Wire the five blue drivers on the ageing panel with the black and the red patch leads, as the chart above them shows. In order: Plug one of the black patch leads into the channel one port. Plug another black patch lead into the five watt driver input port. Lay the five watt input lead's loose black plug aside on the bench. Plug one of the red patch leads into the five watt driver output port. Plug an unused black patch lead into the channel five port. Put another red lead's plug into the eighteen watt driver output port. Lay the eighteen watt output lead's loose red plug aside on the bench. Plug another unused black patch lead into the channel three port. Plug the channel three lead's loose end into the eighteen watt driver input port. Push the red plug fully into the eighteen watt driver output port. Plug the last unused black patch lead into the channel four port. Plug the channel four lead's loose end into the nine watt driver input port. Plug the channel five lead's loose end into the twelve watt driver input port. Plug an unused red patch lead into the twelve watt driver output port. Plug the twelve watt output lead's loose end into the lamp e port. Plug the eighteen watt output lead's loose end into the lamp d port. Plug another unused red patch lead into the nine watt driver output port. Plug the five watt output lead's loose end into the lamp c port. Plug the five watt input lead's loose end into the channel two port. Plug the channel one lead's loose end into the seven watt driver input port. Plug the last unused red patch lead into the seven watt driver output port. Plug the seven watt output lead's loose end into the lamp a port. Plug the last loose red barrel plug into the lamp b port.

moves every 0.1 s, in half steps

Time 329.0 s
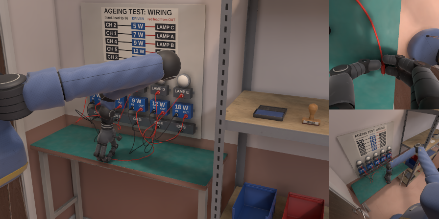C518 R426706653493600505451501413005t500482658i515505659m485514660e500567583

Rt500510496i500495498m500492496
Rt500512494i500492496m500490494
R498494499m500490495
R498480499t500510495
R498460499i500493497m500492496
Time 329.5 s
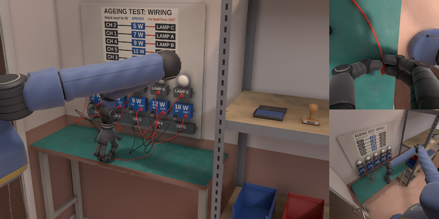C518 R426705653493600505451501413001t500485657i515506659m485512660e501567582

R498446499t500508497i500494498m500493497
R498452499
R496468499t500508496i500493497m500492497
R496486499e499490498
R498494501
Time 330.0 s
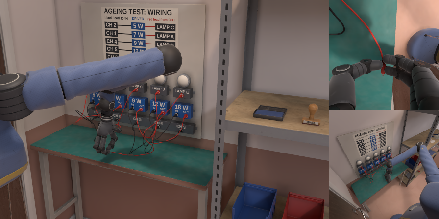C518 R426695653493600505451501413001t500485658i515506660m485512660e501561579

Rt500509495m500492496
hold
R498494499
R498476499498504501500
R496452499498512501500
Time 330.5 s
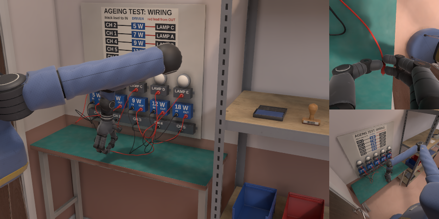C518 R426693653492600504450500413001t500485658i515506660m485512661e501560579

R495416504498530499500e498458486
R493388510498550499500i500492496m500491496e489440491
R484380532495566497500t500510494i500491495m500490495e482440509
R476386555495574497500t500512493i500490494m500489494e467444537
R469396573496578499500i500490494e460446549
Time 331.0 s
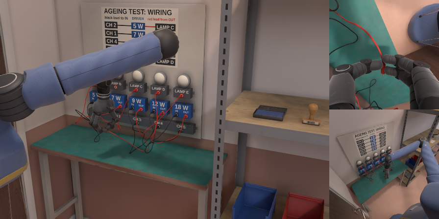C518 R424668658495600505419499442000t500485659i515505660m485511661e497545580

R466400585498580499500m500489494e450448560
R466402585498578499500e445452563
R464402585498578499500e442448560
R468408586499574498500e427418552
R477420588501566498500e416404547
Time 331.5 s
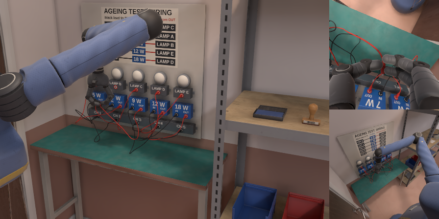C518 R416639684500600504402500520000t500485659i515505660m485511661e480527596

R497440592501546498500e431438543
R518462599502528499500e437458543
R534484596502512499500e448478542
R538492591e458500543
R530500568502500499500e475514536
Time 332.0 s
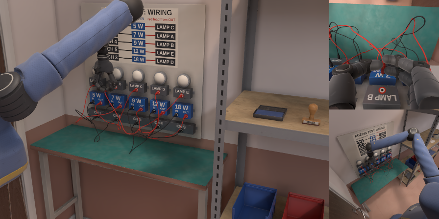C518 R421631711502600504410500544000t500485659i515505660m485511661e463515609

R518498543e486512523
R507496517
R499498502i500491495
Rt500509495i500493496m500492496
R498498499
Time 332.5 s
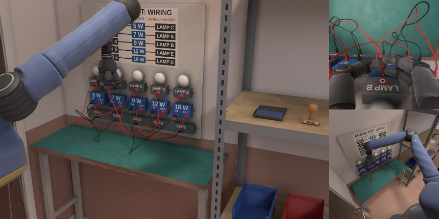C518 R424631716502600505410500544000t500485659i515505660m485511661e460516612

hold
hold
R499498502502500499500
R500498506
R503498510
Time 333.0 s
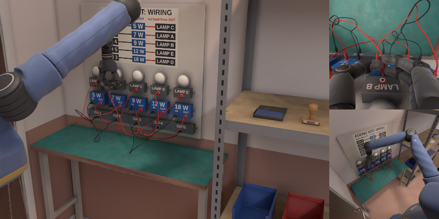C518 R424631717502600505410500544000t500485659i515505660m485511661e460517612

R504496513502500499500
R503496512
R501498510
R501498510
R503498512
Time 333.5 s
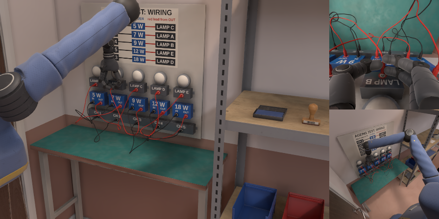C518 R426631721503600506410500544000t500485659i515505660m485511661e459517614

R503496512
R504496513t500511494i500492496m500491495
R504496513t500512493i500491495m500490494
R506496513t500513492i500490494m500489494
R503498510
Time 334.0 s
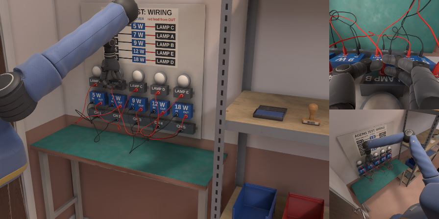C518 R427631723502600506410500543000t500485659i515505660m485511661e458518615

hold
hold
hold
R501496504t500512493i500492495m500490494
R499496502t500504496i500501498m500498497
Rt500495499i500513500m500507499
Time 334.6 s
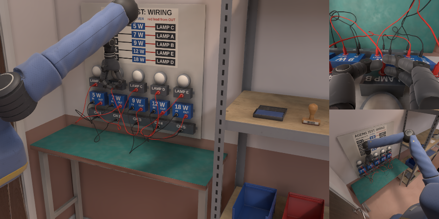C518 R427631723503600506410500544001t500485659i515506659m485512660e458518615

R498496501t500491501i500513500m500511500
Rt500489502i500516501m500512500
R496494499t500494500i500514501m500507500
R495484491501500498500i500507501m500504500
R494468479505500496500m500503500e510480476
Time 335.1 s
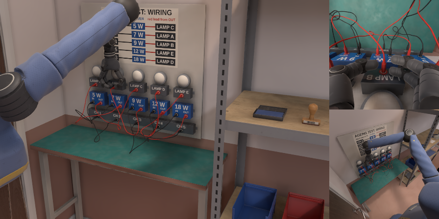C518 R427629722504600507410500543025t500475658i515524660m485523660e459517614

R498454455515500494500t500491500i500508500m500510500e534468445
R506444432524500489500t500486505i500516509m500517509e556464413
R511440416532500487500t500484511i500516511m500515511e567466391
R514444411535498484500i500511509m500510509e567472383
R512448411537498483500t500495506i500505504m500504504e561478385
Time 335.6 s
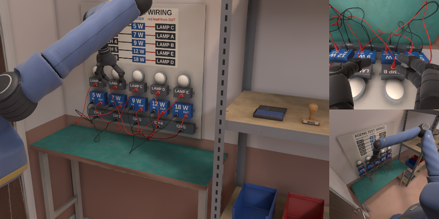C518 R431614703516593534410500543061t500458669i515541671m485541671e473507588

R511450414537498483500t500497503m500502502e553484387
R513450415535500484500t500499501
R513454421531500485500
R509466443521500488500t500501499
R502480464514500492500t500500499
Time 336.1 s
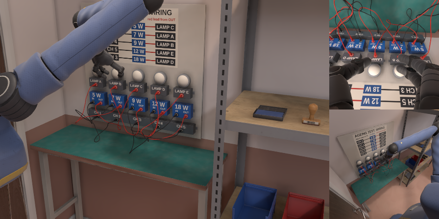C518 R435602684527576559409499542063t500457670i515543672m485543672e484503561

R498490486t500499500
hold
hold
hold
R496494495t500496506i500504506m500504506
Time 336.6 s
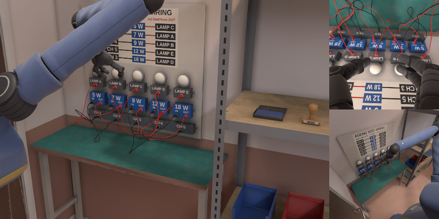C518 R435602683527575560409500542064t500456670i515543672m485543672e484503559

R496492493t500488506i500511506m500511506
R493488490t500481504i500517504m500518504
R490484486t500485501i500515501e500494485
R489482484m500509500e499492484
R489480484
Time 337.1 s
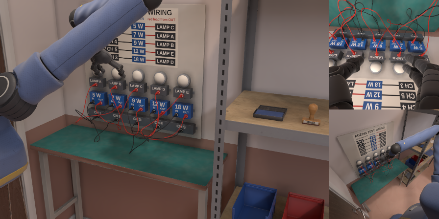C518 R434599680527575560409500542102t500437676i515561678m485561678e483501557

R491482484
R491482484
R490482486
R490480486
R489482484
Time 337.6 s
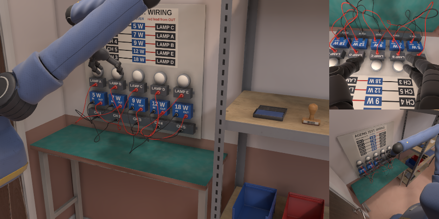C518 R432594675527575560409500542104t500436676i515563678m485562678e483499553

R489484484
R493486490
R494490493
R495494497
hold
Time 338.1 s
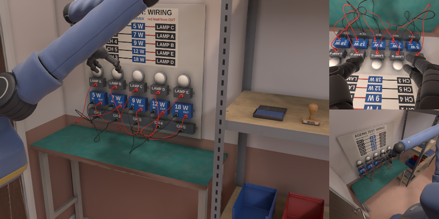C518 R431592674527575560409500542104t500436676i515563678m485562678e482497551

hold
hold
hold
hold
hold
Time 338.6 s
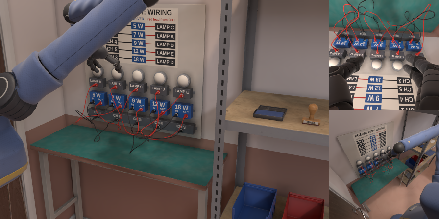C518 R431592674527575560409500542104t500436676i515563678m485562678e482497551

hold
hold
hold
hold
hold
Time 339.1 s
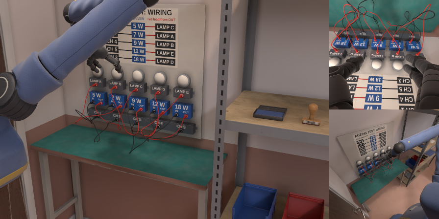C518 R431592674527575560409500542104t500436676i515563678m485562678e482497551

done
